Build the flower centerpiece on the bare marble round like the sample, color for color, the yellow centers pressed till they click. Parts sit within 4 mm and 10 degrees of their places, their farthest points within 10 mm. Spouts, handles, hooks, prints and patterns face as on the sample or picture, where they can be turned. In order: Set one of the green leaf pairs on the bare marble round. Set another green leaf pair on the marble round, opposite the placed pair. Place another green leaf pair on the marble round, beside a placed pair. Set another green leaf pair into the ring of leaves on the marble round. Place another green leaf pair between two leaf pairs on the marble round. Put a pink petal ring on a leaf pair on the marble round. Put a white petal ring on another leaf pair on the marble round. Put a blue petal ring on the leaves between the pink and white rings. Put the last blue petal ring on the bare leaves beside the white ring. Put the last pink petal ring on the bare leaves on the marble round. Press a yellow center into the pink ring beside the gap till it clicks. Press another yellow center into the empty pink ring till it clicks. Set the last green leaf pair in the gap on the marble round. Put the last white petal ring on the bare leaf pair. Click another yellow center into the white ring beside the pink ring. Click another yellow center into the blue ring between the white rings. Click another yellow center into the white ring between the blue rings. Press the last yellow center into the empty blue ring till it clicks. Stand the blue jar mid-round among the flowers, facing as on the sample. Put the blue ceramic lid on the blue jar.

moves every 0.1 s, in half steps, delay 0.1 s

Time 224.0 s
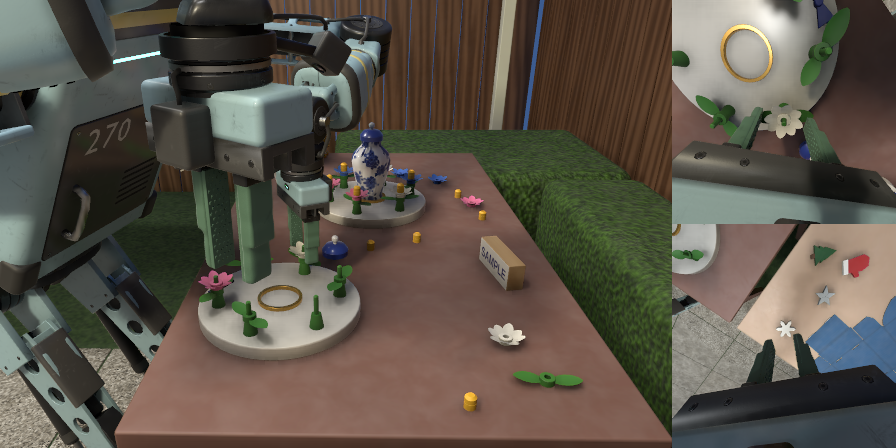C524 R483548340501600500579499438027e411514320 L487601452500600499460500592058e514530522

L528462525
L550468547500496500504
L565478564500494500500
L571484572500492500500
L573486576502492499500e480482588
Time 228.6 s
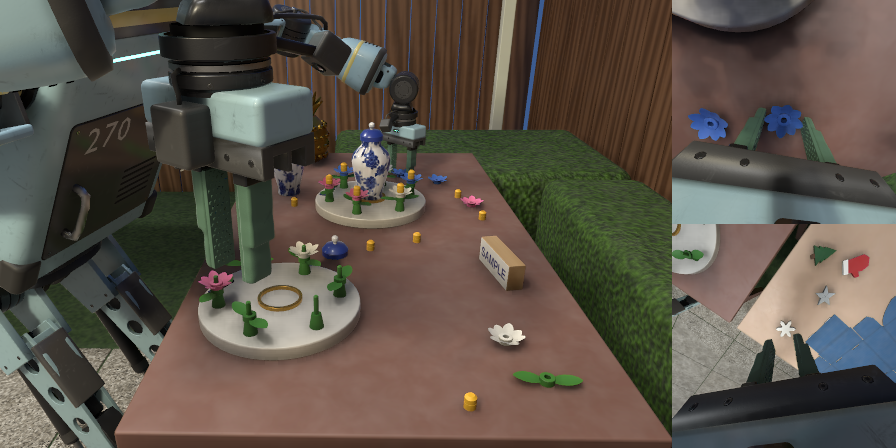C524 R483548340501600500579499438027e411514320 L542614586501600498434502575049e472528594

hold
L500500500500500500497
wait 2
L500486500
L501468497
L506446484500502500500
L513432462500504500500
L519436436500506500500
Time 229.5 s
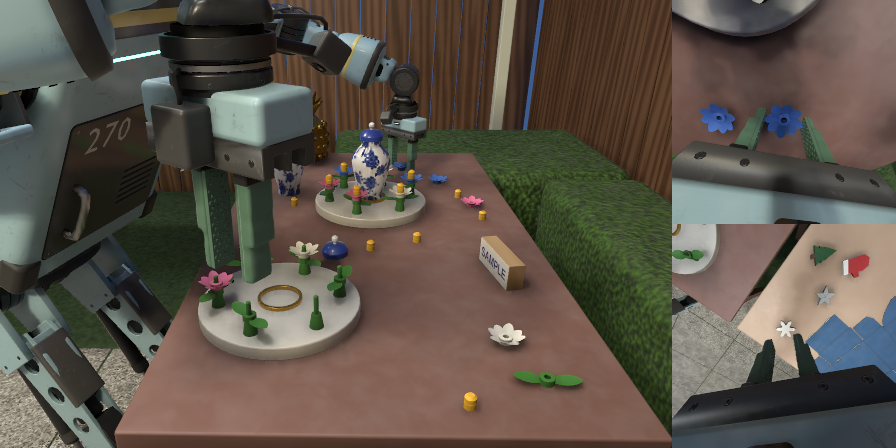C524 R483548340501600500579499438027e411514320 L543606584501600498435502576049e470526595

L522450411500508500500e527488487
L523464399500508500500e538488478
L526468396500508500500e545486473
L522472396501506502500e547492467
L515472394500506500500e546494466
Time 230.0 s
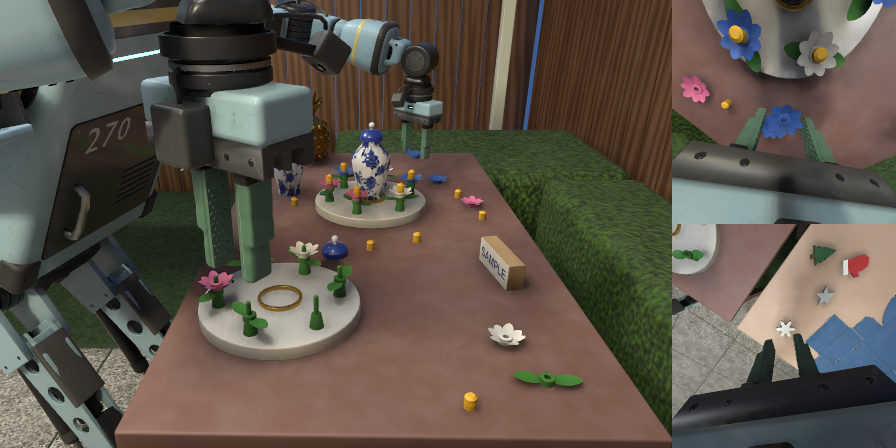C524 R483548340501600500579499438027e411514320 L548595562501600499440502580049e477524590

L503476393500508500500
L490482392500508500500
L472488397500506500500
L461490399498506501500e522492480
L448496405498506501500
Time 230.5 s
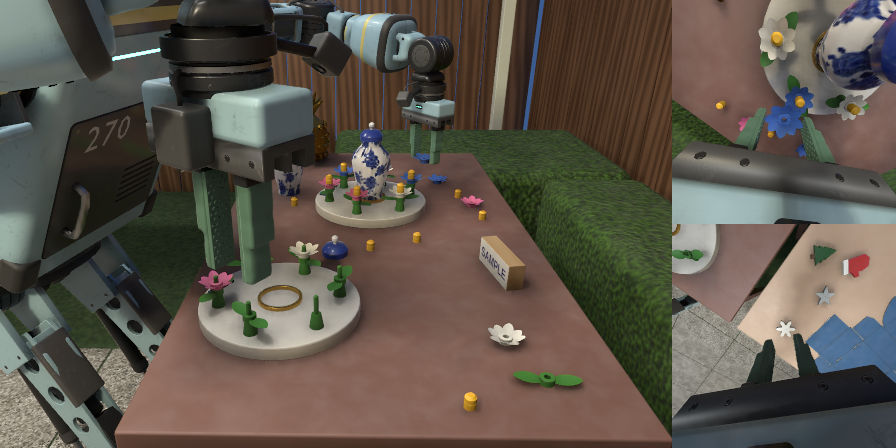C524 R483548340501600500579500438027e411513320 L547589534501600500445501584049e487523582

L440498408500506500500
L434500413500506500500
L430506414498506501500
L427510418498506501500e527498467
L425510418500506500500
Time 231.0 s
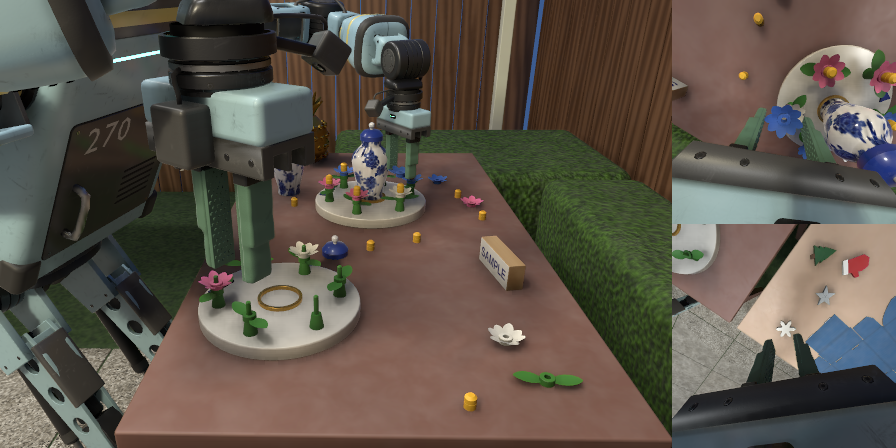C524 R483548340501600500579499438027e411514320 L530589510501600499450501586049e493522577

L424510421500506500500
L422512422
L425514423499504503500e537504443
L422514422499506503500
L422510422
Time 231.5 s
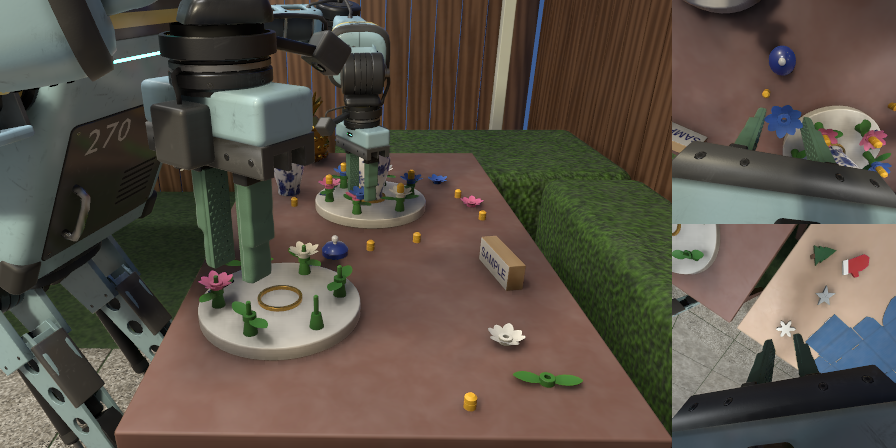C524 R483548340501600500579499438027e411514320 L508592486500600500454500589049e504523560

L421508420500504500500
L425504418500504500500e536508403
L424502417498504501500e530506395
L423500419498504501500e522506391
L420498423
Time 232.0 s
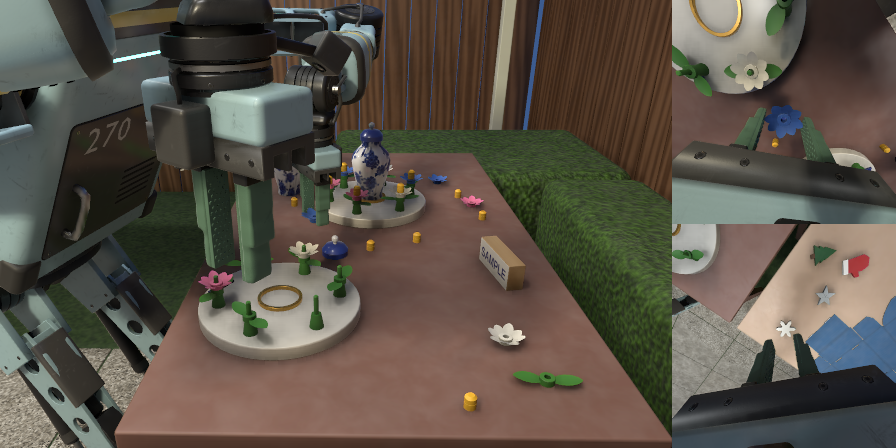C524 R483548340501600500579499438027e411514320 L489594467500600500457500590049e512525539

L419498430500502500500
L418502437500502500500
L429508454
L448512474498502501500
L472510490
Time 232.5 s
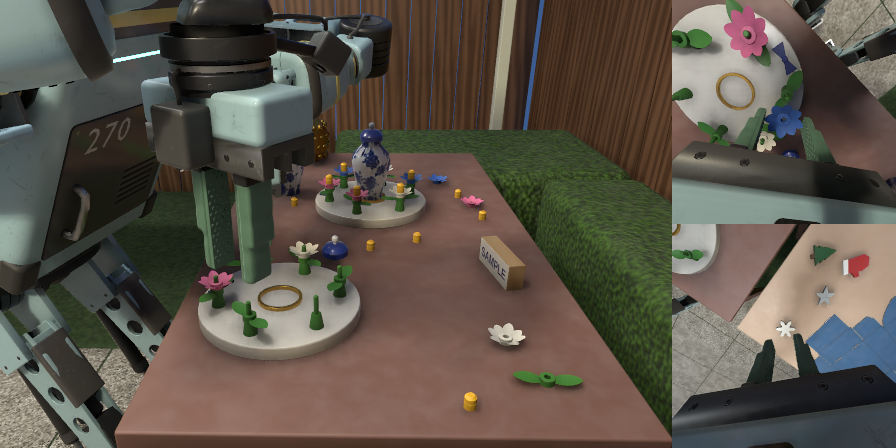C524 R483548340501600500579499438027e411514320 L466595449500600500459500591049e513530509

hold
hold
hold
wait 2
L502502499
L502506499
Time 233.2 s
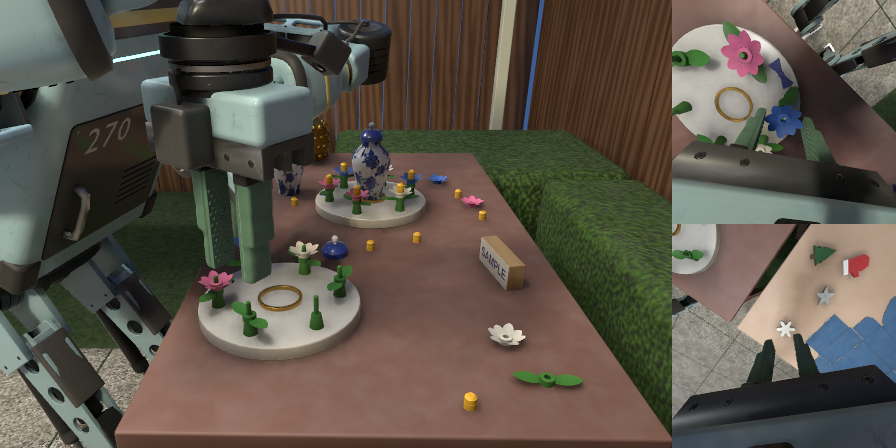C524 R483548340501600500579499438027e411514320 L464596448500600499460500592049e513531508

L500508500
L500510500
L500512500
L500512500
L500512500
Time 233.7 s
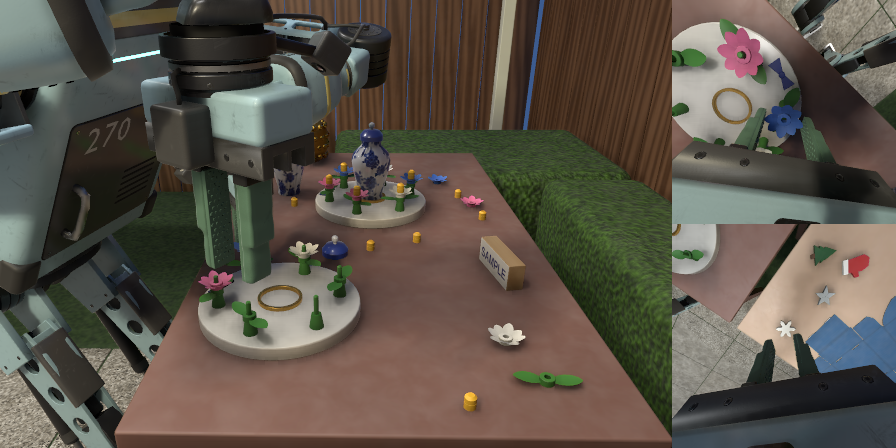C524 R483548340501600500579499438027e411514320 L465598448500600499460500592049e513532508

L500512500
L500512500
L500510500
L500510500
L500508500
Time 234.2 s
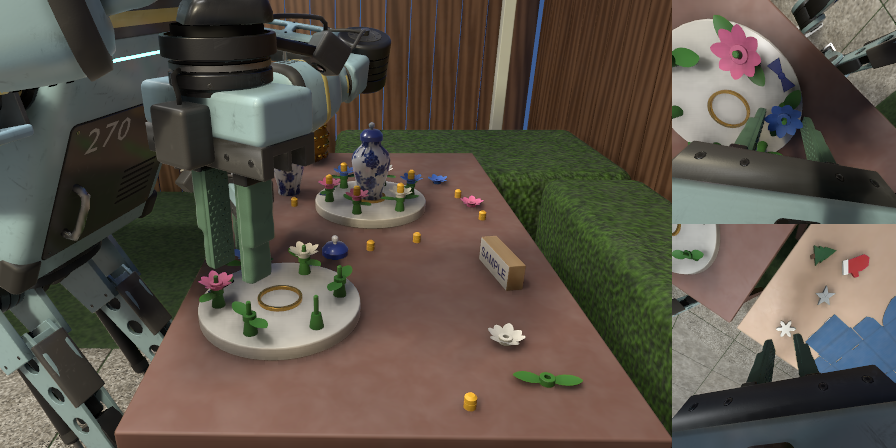C524 R483548340501600500579499438027e411514320 L465601448500600499460500592049e512534508

hold
hold
L500502500502500499509
hold
hold
hold
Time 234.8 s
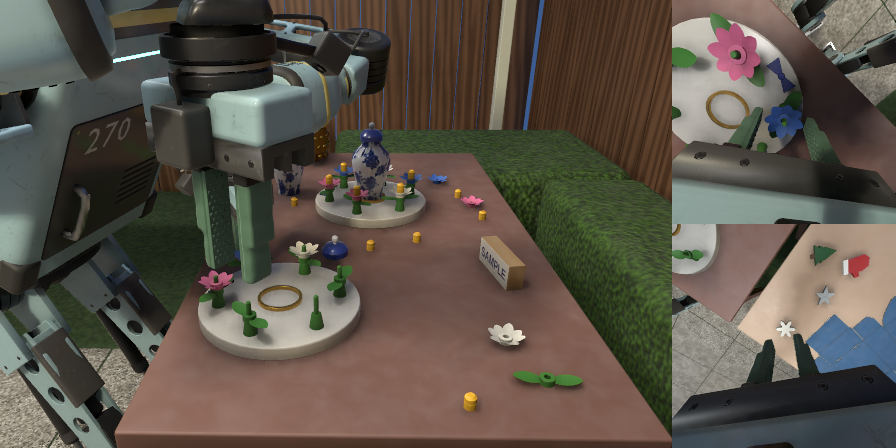C524 R483548340501600500579499438027e411514320 L465602448500600500460500592058e512534507

L500494500
L500476500e504476500
L511462506e508466514
L537462526
L563474548500498500504
L580486562500496500500
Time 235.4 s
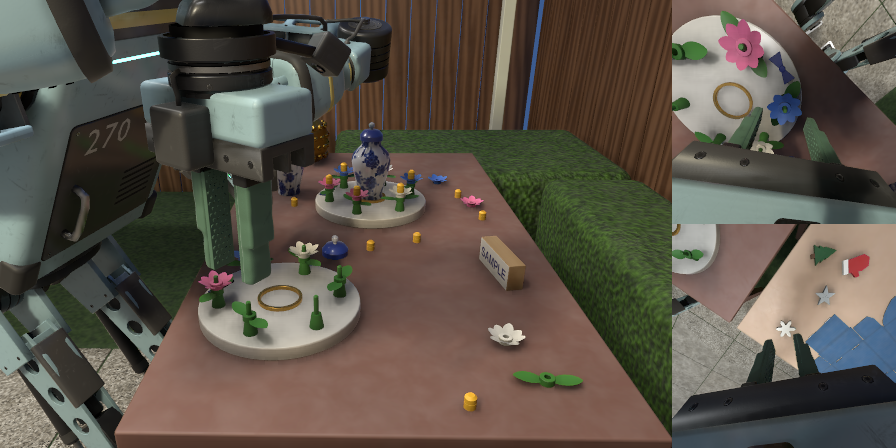C524 R483548340501600500579499438027e411514320 L468596451500600500460500592058e513529512

L585492569500494500500
L586496572500494500500
L586494572500494500500
L586492572500494500500
L588488572500492500500e470482588
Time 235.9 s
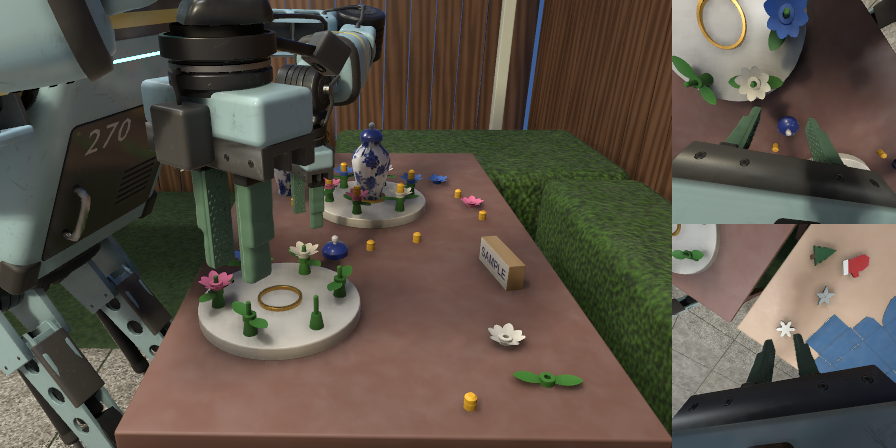C524 R483548340501600500579499438027e411514320 L493593470500600499455501589062e510525547

L587486570502492499500e469480578
L586484571502492499500
L584484573500490500500
L583484576500490500500
L582488577502490499500
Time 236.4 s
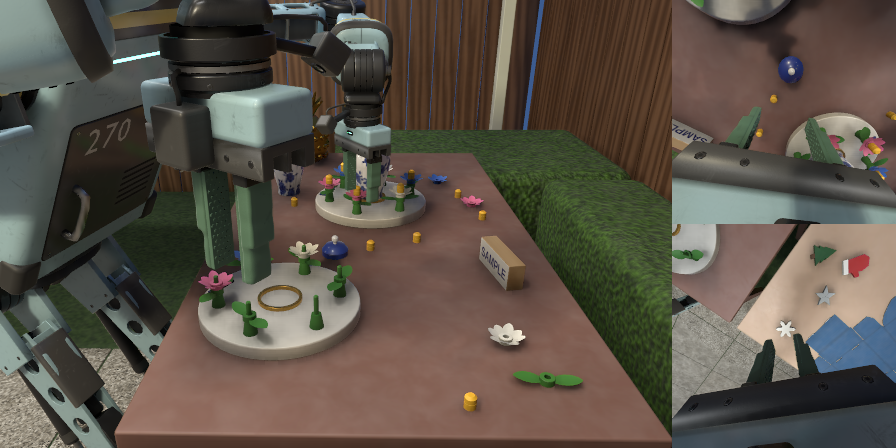C524 R483548340501600500579499438027e411514320 L513589487500600499449501586062e503522563

L578490578502488499500e469492545
L573494582499488498500e470494538
L571498588499488498500e471498536
L568504591502488499500
L564504592502486499500
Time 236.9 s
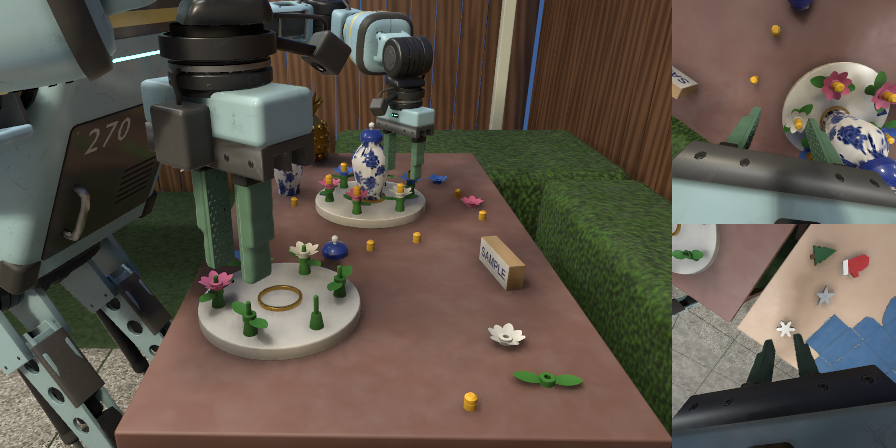C524 R483548340501600500579499438027e411514320 L534587509500600499440501580062e494521575

L559510595500486500500
L552516595500486500500
L547520597500484500500
L544522601501484497500e485502515
L539526601502484499500
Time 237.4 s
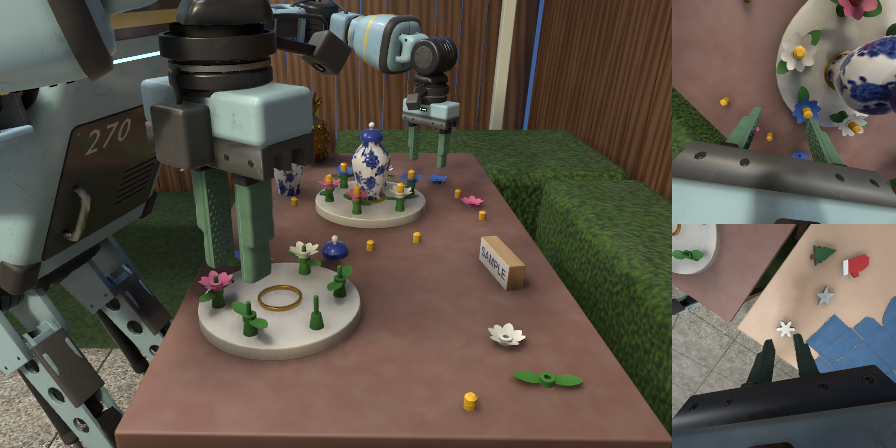C524 R483548340501600500579499438027e411514320 L550590535500600498430501571062e489523581

L539526601502484499500
L538526601500482500500
L536526598499482498500
L528538593502482499500
L519550577502484499500
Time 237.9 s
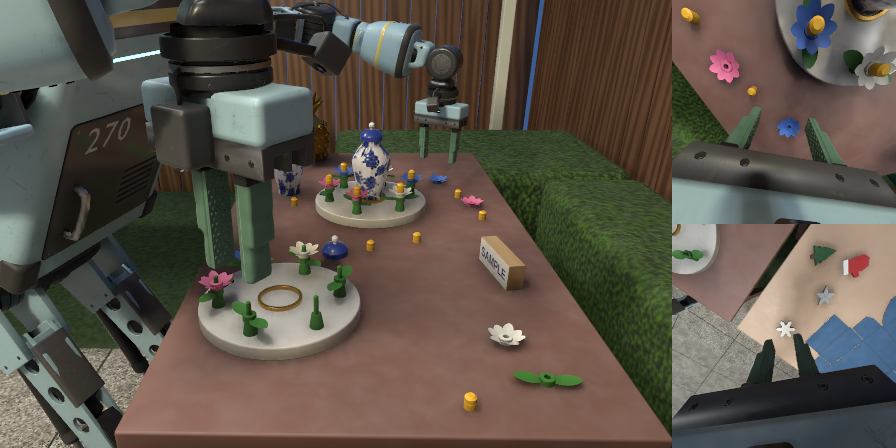C524 R483548340501600500579499438027e411514320 L561597562501600498419502559062e488526582

L510554546500488500500e510516487
L502546521500492500500e509512490
L500524506
hold
hold
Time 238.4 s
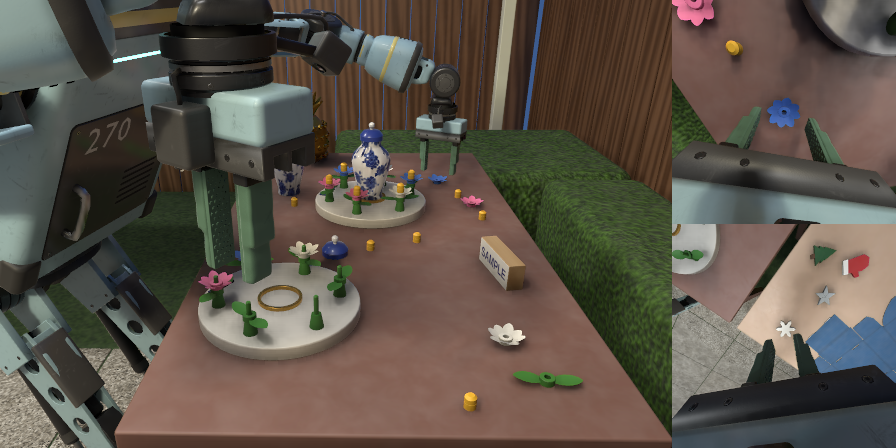C524 R483548340501600500579499438027e411514320 L563608573500600498414501551062e490530579

L500500500
hold
L500506500
L500516500
L499526498
L500526500
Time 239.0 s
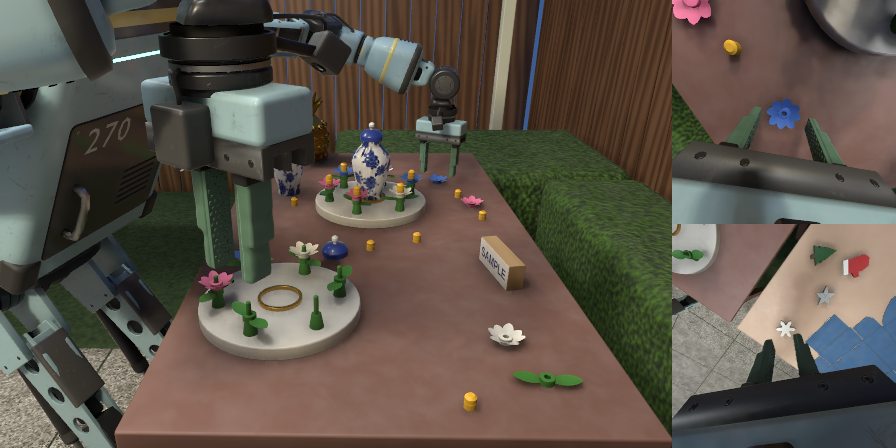C524 R483548340501600500579499438027e411514320 L563610573500600499414501551062e490531579

L500520500
hold
hold
L500500500500500500485
hold
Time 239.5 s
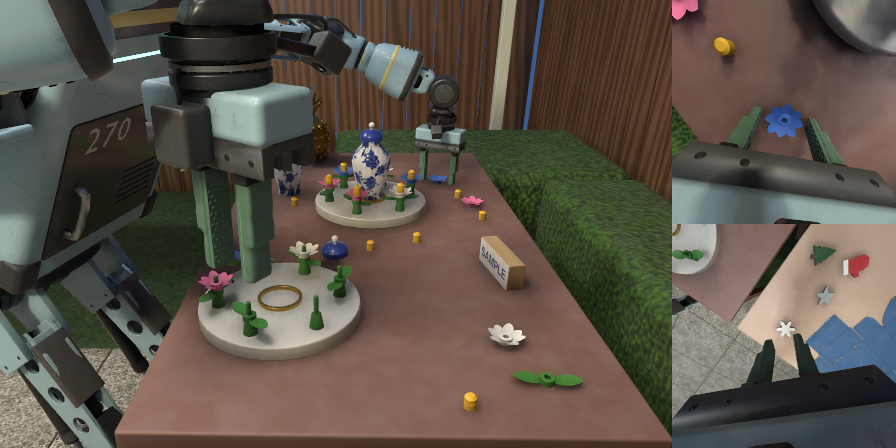C524 R483548340501600500579499438027e411514320 L563614573500600499414501551062e491532578

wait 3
L500500500500500500497
hold
hold
L500486500
L500468496
L496446480500498500500
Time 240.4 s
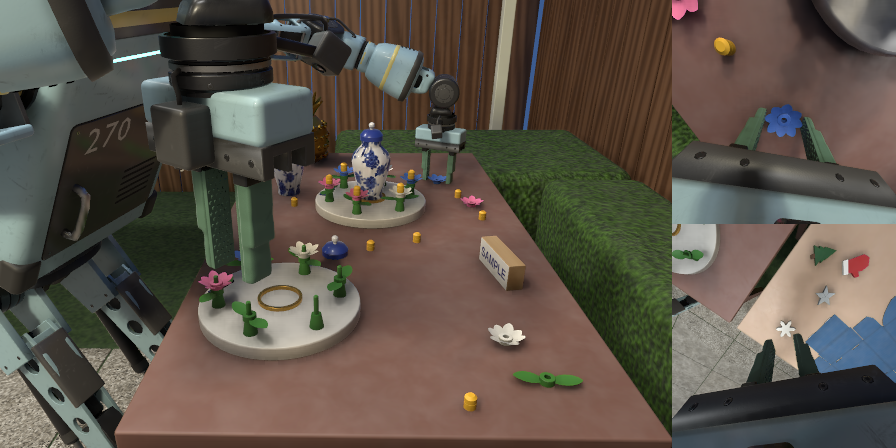C524 R483548340501600500579499438027e411514320 L563613573500600499414501551049e491532578

L487434458500496500500
L479434433500496500500
L471444415500496500500e486474514
L467454405500494500500e494476507
L466460402500494500500e502480499
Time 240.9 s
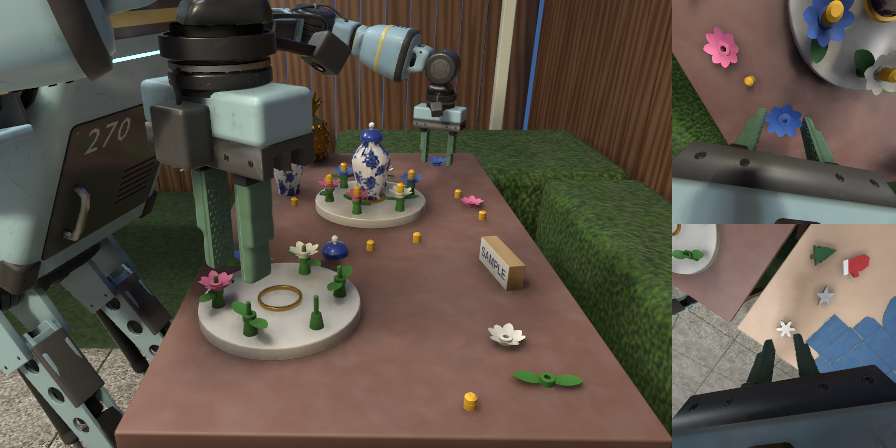C524 R483548340501600500579499438027e411514320 L559598560501600499413501549049e487526583

L462468399
L460478398499496503500
L457488397499494503500
L457496397
L455502397500496500500
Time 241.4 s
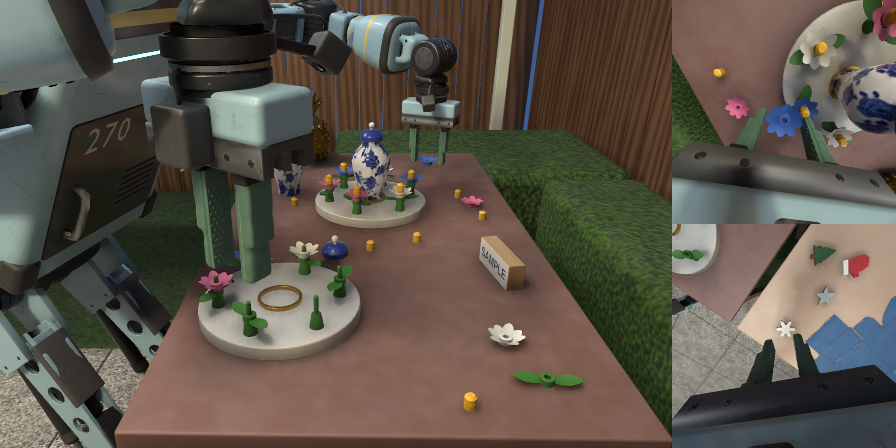C524 R483548340501600500579499438027e411514320 L547590530500600499410501544049e490523580

L455504397500496500500e531494465
L455506397498496501500e535494459
L455506397498496501500e538498452
L455510397e539504447
L457506397500498500500e541502437
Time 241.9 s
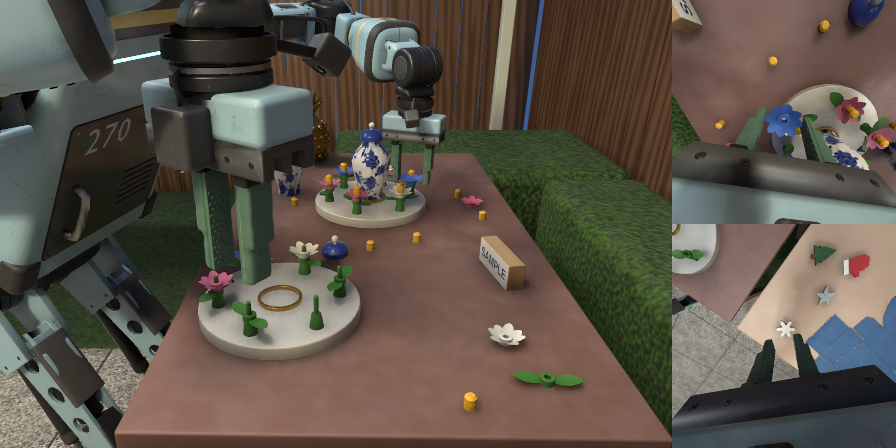C524 R483548340500600500579500438027e411514320 L536591505500600499409500541049e498522571

L455508397500496500500e540502434
L454506400e537504428
L453502398498498501500e535502423
L452502399498498501500
L451500401500498500500
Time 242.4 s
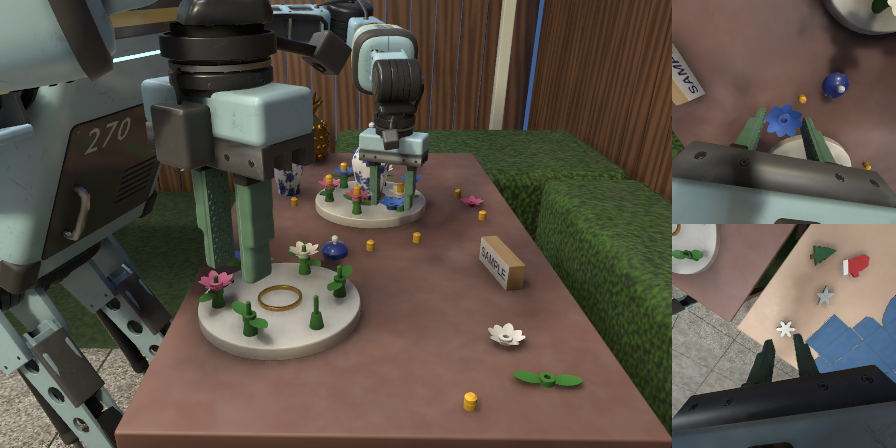C524 R483548340501600500579499438027e411514320 L523593478500600499408500539049e508523552

L450500400500498500500
L450500400e519502404
L450500400498498501500e512500404
L450502401e505504398
L453506407500498500500
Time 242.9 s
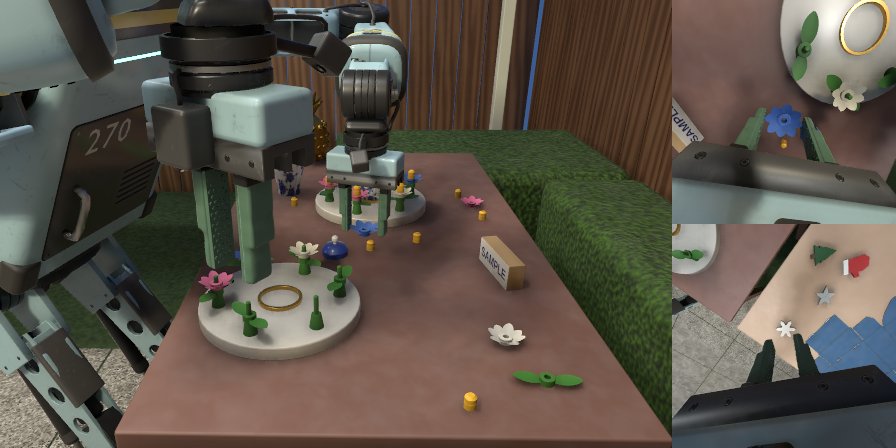C524 R483548340501600500579499438027e411514320 L510593451500600500407500537049e514524527

L460512425
L473514446
L487510473
hold
hold
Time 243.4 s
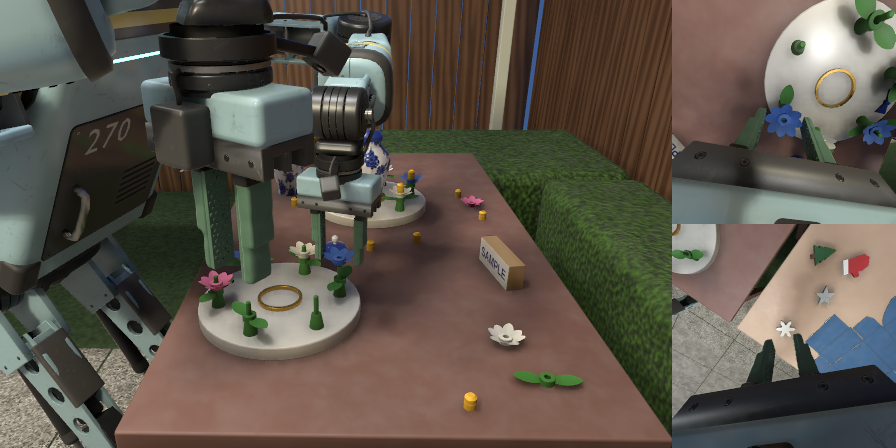C524 R483548340501600500579499438027e411514320 L501595434500600500407500536049e513527508

hold
L500500500
L500502500
L500504500
L501506502
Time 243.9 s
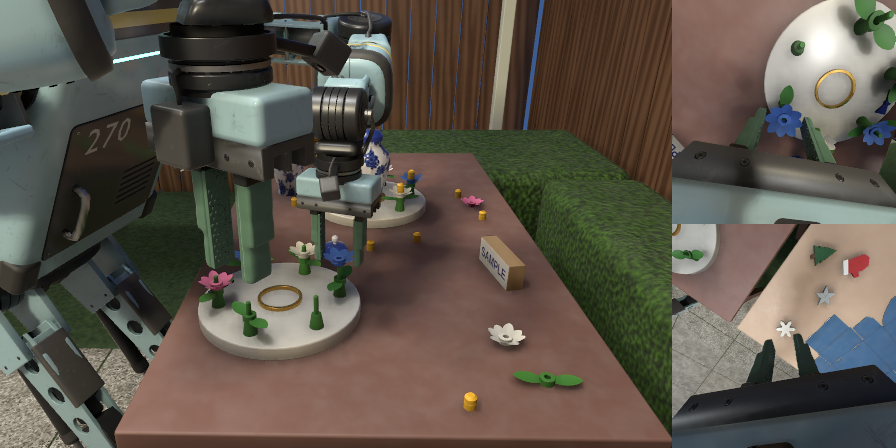C524 R483548340501600500579499438027e411514320 L501596434500600500407500536049e513527509

L500510500
L500512500
L500512500
L500512500
L500512500
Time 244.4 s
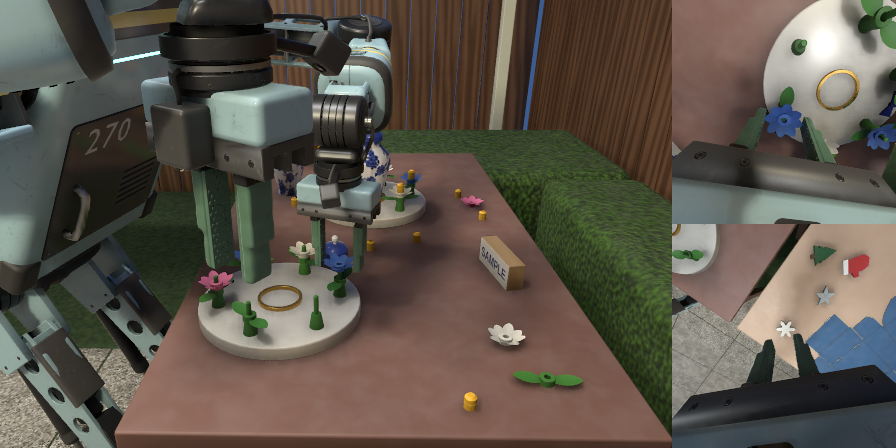C524 R483548340501600500579499438027e411514320 L501598434500600500407500536049e513529508

L500510500
L500510500
L500512500
L500510500
hold
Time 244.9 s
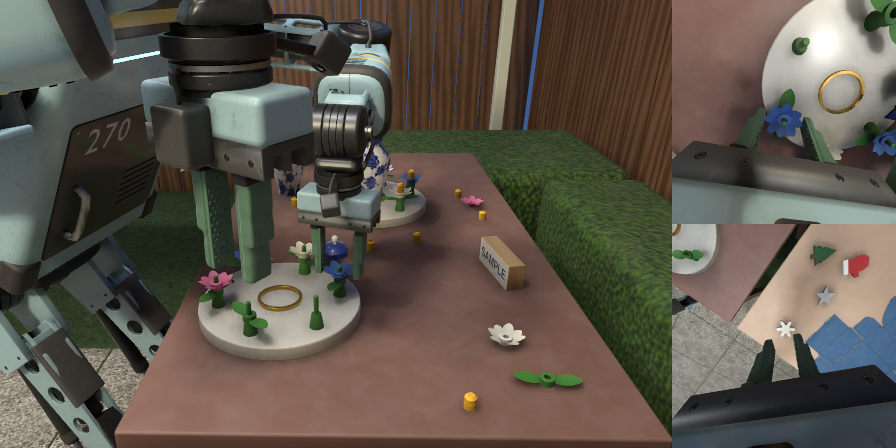C524 R483548340501600500579499438027e411514320 L501601434500600500407500536049e513530508

hold
L500502500500500500509
hold
hold
hold
L500492500
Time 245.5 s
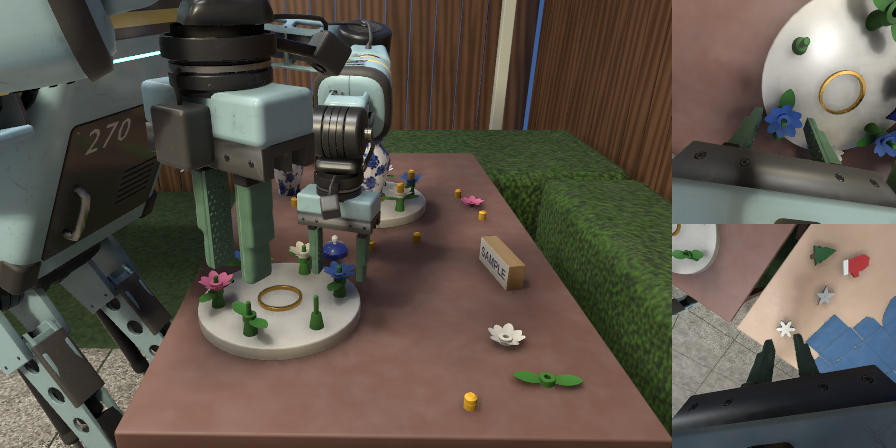C524 R483548340501600500579499438027e411514320 L501602434500600500407500536058e513531508

L500472500e502478499
L511462511
L530468535
L549480560500498500504
L559492575
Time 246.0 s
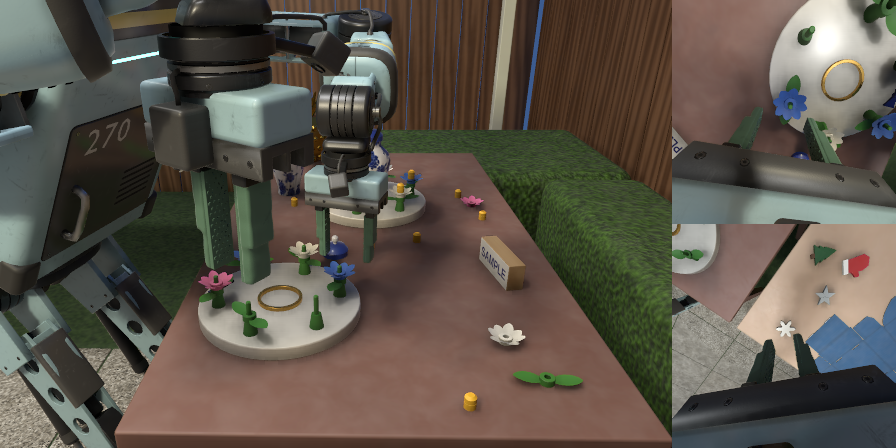C524 R483548340501600500579499438027e411514320 L505595438500600500407500536058e514526512

L562502582e500494582
L563508584e495494582
L563510584e492498579
L564512586e488502576
L566510585500498500500e486502571
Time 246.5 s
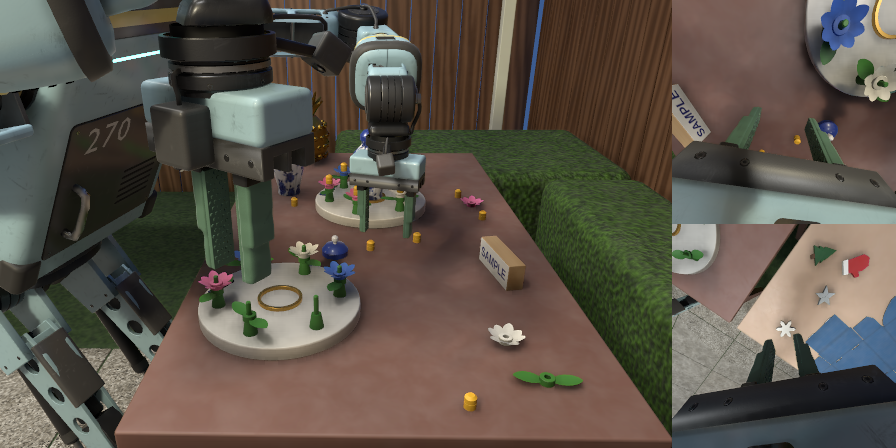C524 R483548340501600500579499438027e411514320 L522596460500600499407500536062e513525534

L565510584e484502565
L563512584500498500500e483502557
L563512584502498499500
L564512586502496499500
L561514585
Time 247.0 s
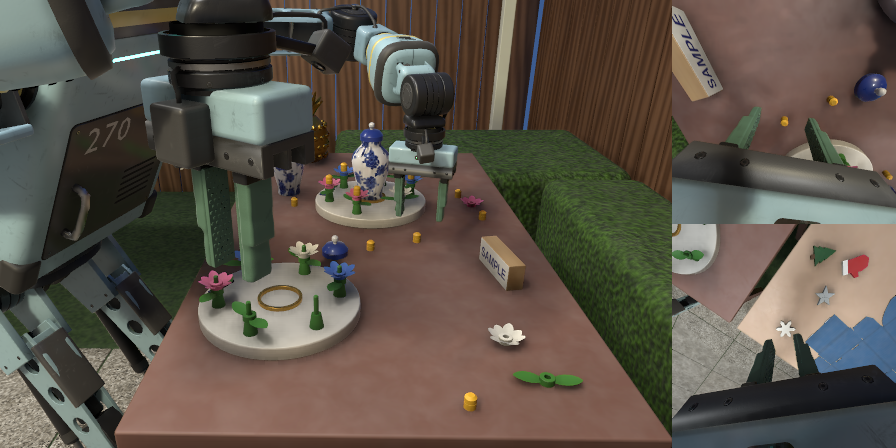C524 R483548340501600500579499438027e411514320 L539599483500600499406500534062e509526550

L563512584500498500500
L564512586499496498500e486502530
L561514585e488500524
L561514585500496500500
L563514584
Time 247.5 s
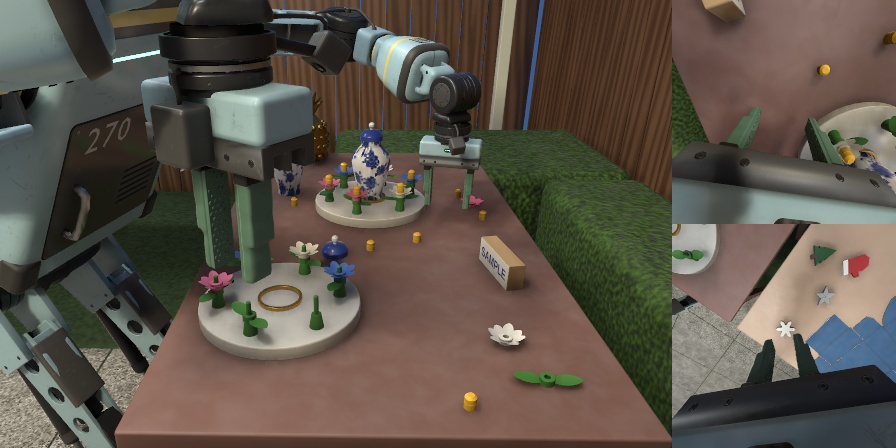C524 R483548340501600500579499438027e411514320 L556602506500600499405501531062e505527559

L562512582500496500500
L560514583502496499500
L557514585502496499500
L545514577499496498500e505508491
L530516561499496498500
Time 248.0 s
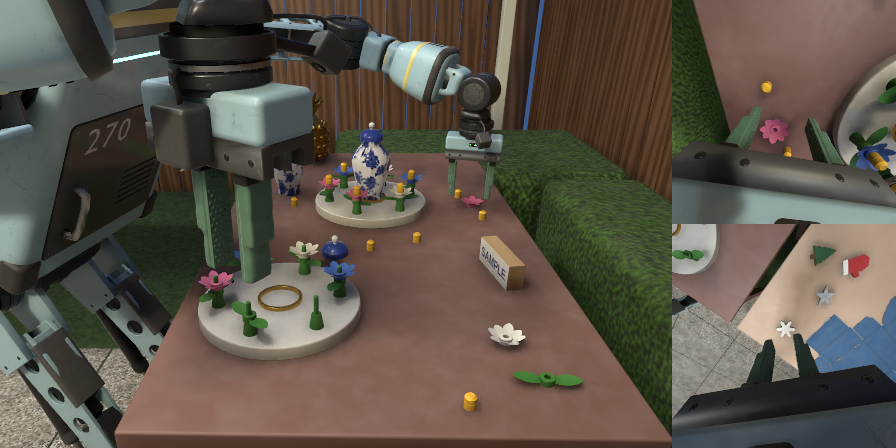C524 R483548340501600500579499438027e411514320 L572606528500600499404500528062e504531559

L516512539
L507508517
hold
hold
hold
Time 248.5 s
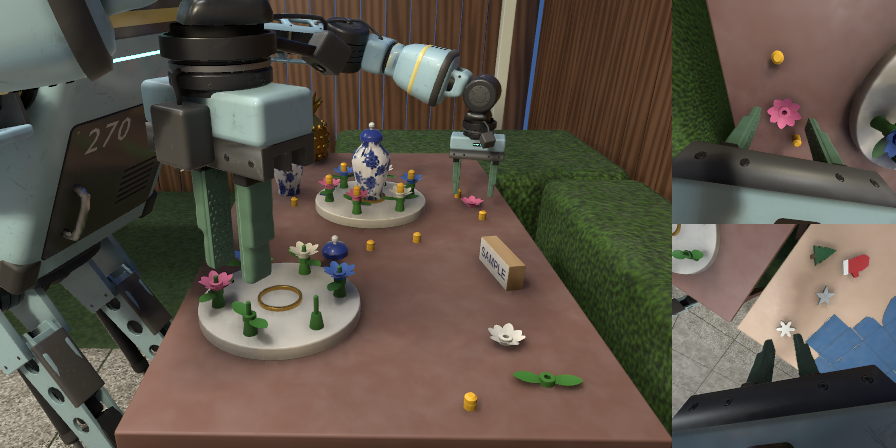C524 R483548340501600500579499438027e411514320 L576608535501600498404501526062e505533558

L500514500
L500526500
L499528498
L500520500
L498512501
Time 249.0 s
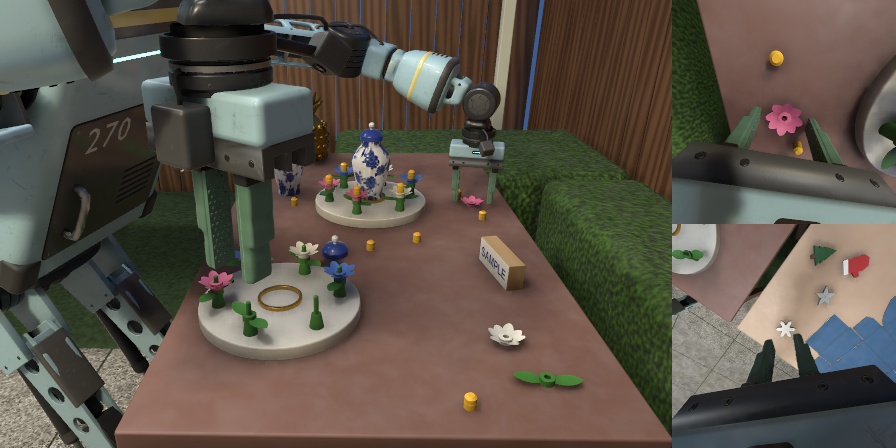C524 R483548340501600500579499438027e411514320 L576613535501600498404501526062e505535557

hold
hold
L500500500500500500485
hold
hold
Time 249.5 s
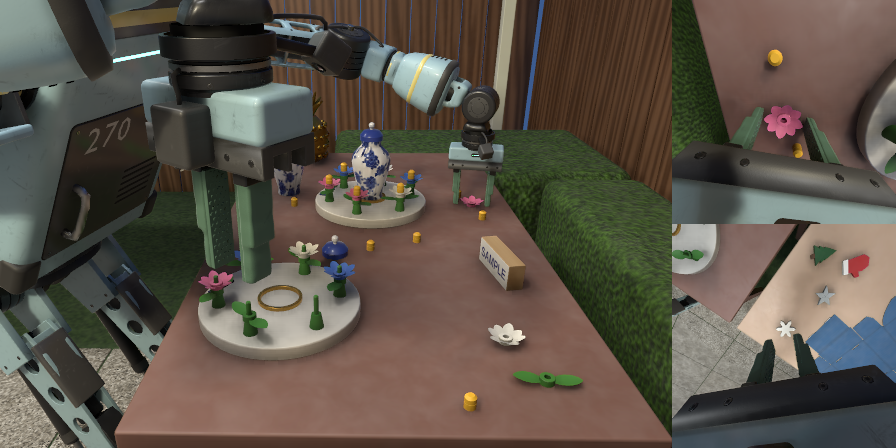C524 R483548340501600500579499438027e411514320 L576614535501600498404501526050e505536557

hold
hold
L500500500500500500497
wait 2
L500486500
L498470496
L486462476500498500500
L471464451
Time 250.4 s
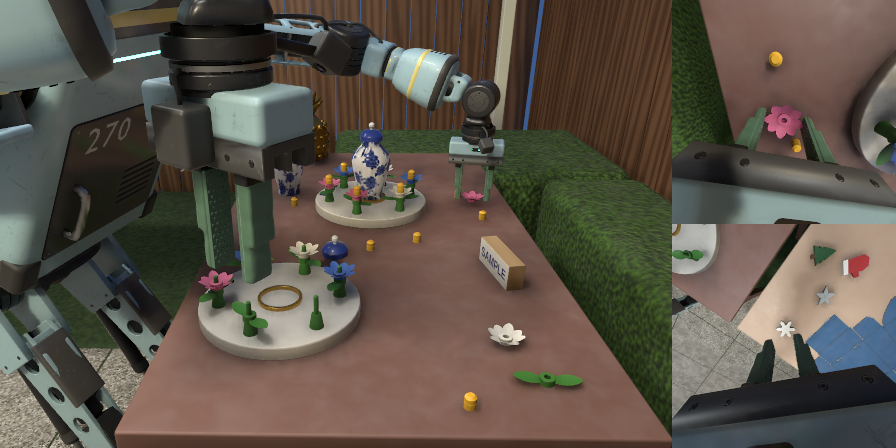C524 R483548340501600500579499438027e411514320 L575610534501600498403501526049e505534558

L456470430500496500500e494474518
L444474417e496474512
L436478414501494502500
L434480415501494502500
L434482415500494500500
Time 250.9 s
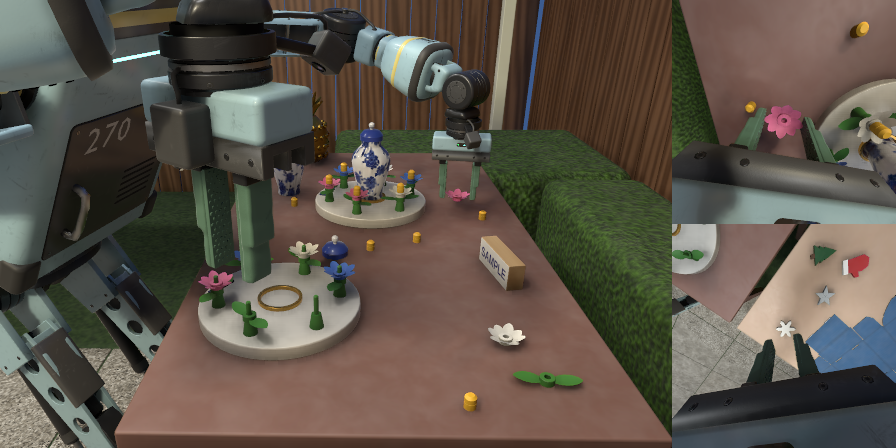C524 R483548340501600500579499438027e411514320 L561602514500600499402501522049e503528562

L432482415500492500500e505488491
L433484417500492500500e511488480
L432484415498492501500e513490475
L432484415499490503500e517494467
L432486415501490502500e518494460
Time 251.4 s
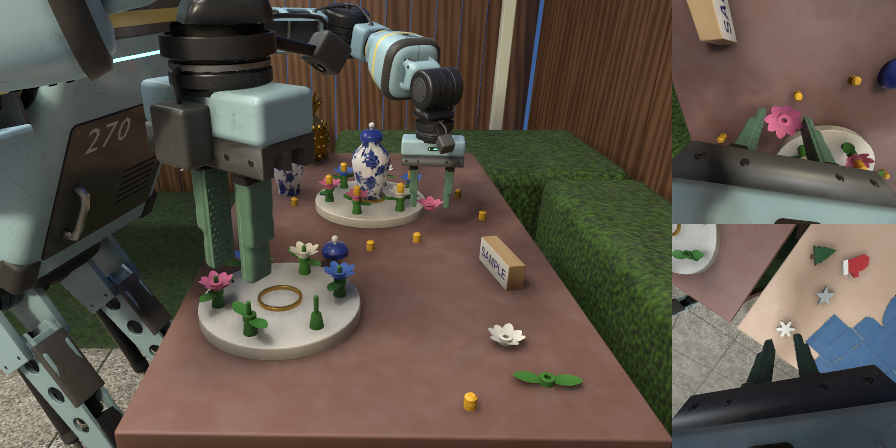C524 R483548340501600500579499438027e411514320 L542598492501600499401501515049e505525559

L432486415500488500500e519496453
L432488414498488501500e520496449
L430490414498488501500e520498444
L431490416500486500500e519498440
L429492417500486500500e518500428
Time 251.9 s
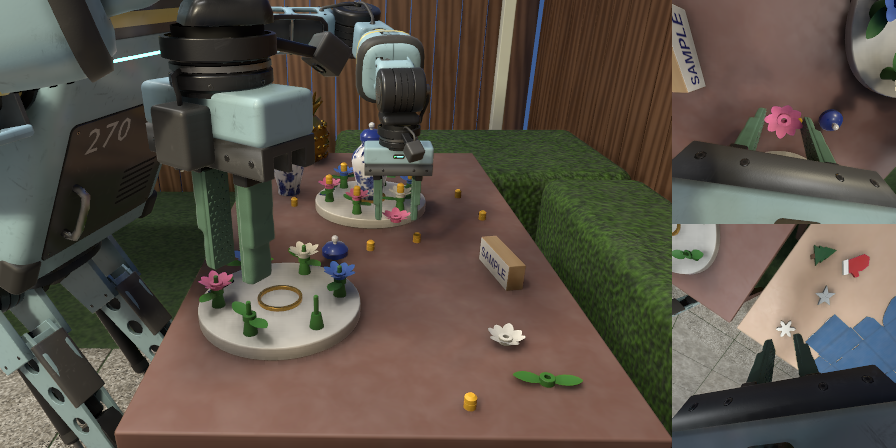C524 R483548340501600500579499438027e411514320 L524595469501600499400501504049e510524546

L428494415501486502500e515500422
L429496417499484503500e512502424
L430496419498484501500
L427498418500484500500
L426498416500482500500
